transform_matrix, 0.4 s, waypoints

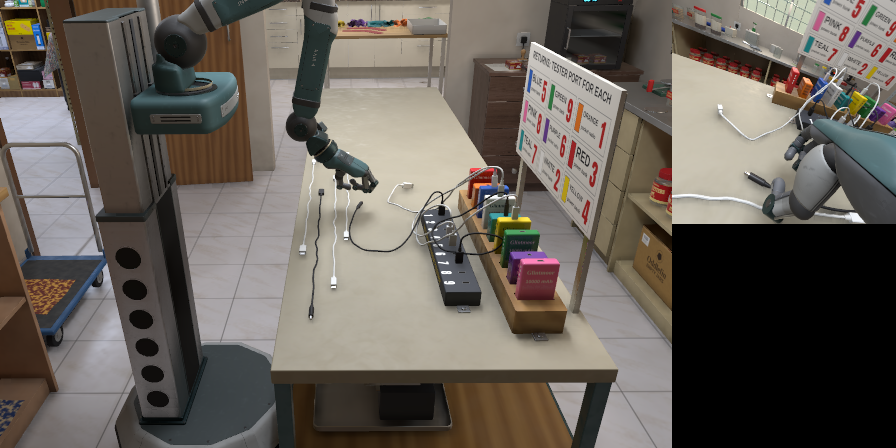R 457 46 53, 12 30 -95, 93 -36 0, 18, tips 17 23 106, 17 69 107, 6 43 74. Base. Camera 438 -1291 639, -3 89 -45, 100 2 -1
matrix: 0.337 0.934 0.118 0.457 0.883 -0.357 0.303 0.046 0.325 0.002 -0.946 0.053; gripper: 0.018; thumb: 0.017 0.023 0.106; index: 0.017 0.069 0.107; middle: 0.006 0.043 0.074
base: 0.000 0.000 0.000

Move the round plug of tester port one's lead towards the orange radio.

matrix: 0.339 0.933 0.124 0.457 0.881 -0.361 0.305 0.045 0.329 0.005 -0.944 0.051; gripper: 0.013; thumb: 0.017 0.026 0.105; index: 0.018 0.064 0.106; middle: 0.006 0.043 0.073
